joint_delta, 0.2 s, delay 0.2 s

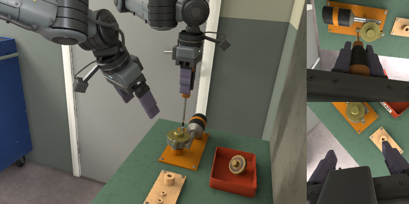R joints -2 46 -53 115 -23 -39 31, 272 -93 202, 26 44 -86, 86 -51 0, 94. L joints 2 4 -46 93 67 -94 157, 347 72 203, 1 1 -100, -4 -100 -1, 28. Torso joints 773. Base. Camera 505 -634 461, -32 86 -40, 93 36 5

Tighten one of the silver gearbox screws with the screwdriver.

L489488517492491517482472
